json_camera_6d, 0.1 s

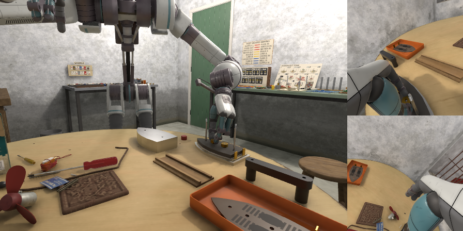R -310 -246 523, 0 98 21, 25 20 -95, 119, tips 21 -14 152, 30 130 154, 6 130 155. L 154 82 754, -25 96 14, -26 -20 94, 7, tips 22 -38 153, 24 -77 154, 9 -54 85. Base. Camera 291, 0 -98 -21
{"right": {"position": [-0.310, -0.246, 0.523], "rotation": [0.967, -0.051, 0.249, 0.254, 0.202, -0.946], "gripper": 0.119, "thumb": [0.021, -0.014, 0.152], "index": [0.030, 0.130, 0.154], "middle": [0.006, 0.130, 0.155]}, "left": {"position": [0.154, 0.082, 0.754], "rotation": [-0.931, -0.202, -0.303, -0.262, -0.204, 0.943], "gripper": 0.007, "thumb": [0.022, -0.038, 0.153], "index": [0.024, -0.077, 0.154], "middle": [0.009, -0.054, 0.085]}, "base": [0.000, 0.000, 0.000]}

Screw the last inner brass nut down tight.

{"right": {"position": [-0.310, -0.246, 0.523], "rotation": [0.967, -0.050, 0.249, 0.254, 0.202, -0.946], "gripper": 0.119, "thumb": [0.021, -0.014, 0.152], "index": [0.030, 0.130, 0.154], "middle": [0.006, 0.130, 0.155]}, "left": {"position": [0.153, 0.083, 0.753], "rotation": [-0.964, -0.244, -0.108, -0.056, -0.211, 0.976], "gripper": 0.000, "thumb": [0.022, -0.047, 0.151], "index": [0.025, -0.069, 0.152], "middle": [0.009, -0.054, 0.082]}, "base": [0.000, 0.000, 0.000]}
